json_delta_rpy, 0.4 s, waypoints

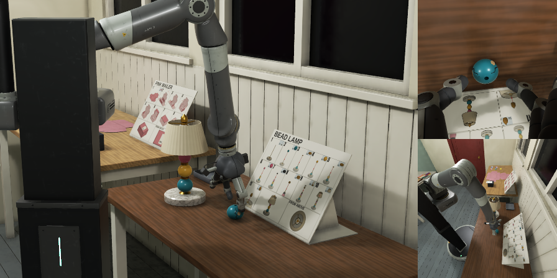R 275 -474 70, 19 -14 -97, 90 42 12, 70, tips 0 -48 176, 30 122 159, 0 46 178, -30 124 157. Base. Camera -1759 -474 749, 97 4 -23, 4 -100 0

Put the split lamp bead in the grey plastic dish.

{"arm": {"position": {"x": -0.3, "y": -0.6, "z": -32.5}, "rotation": {"roll": -0.1, "pitch": -0.1, "yaw": 0.0}, "thumb": {"thumb_x": 0.0, "thumb_y": -0.4, "thumb_z": 0.0}, "index": {"index_x": 0.0, "index_y": 2.9, "index_z": -2.8}, "middle": {"middle_x": 0.0, "middle_y": 0.0, "middle_z": 0.1}, "ring": {"ring_x": 0.0, "ring_y": -0.3, "ring_z": 0.3}}, "base": {"forward": 0.1, "left": 0.0, "turn_left": 0.0}}
